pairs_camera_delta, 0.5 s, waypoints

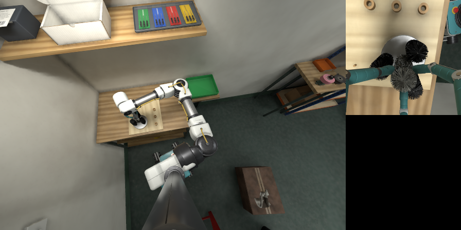R -308 15 959, 0 36 93, -26 90 -35, 34, tips 0 -23 198, 20 12 198, -20 13 199. Base. Camera 1865, 0 -36 -93

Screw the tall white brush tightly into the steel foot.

position x=+0 y=+0 z=-1 rotation rx=-0.1 ry=+26.6 rz=+67.9 grip=+4 thumb thumb_x=+0 thumb_y=+35 thumb_z=-14 index index_x=-48 index_y=-27 index_z=-26 middle middle_x=+47 middle_y=-29 middle_z=-26 | base forward=+0 left=+0 turn_left=+0.0
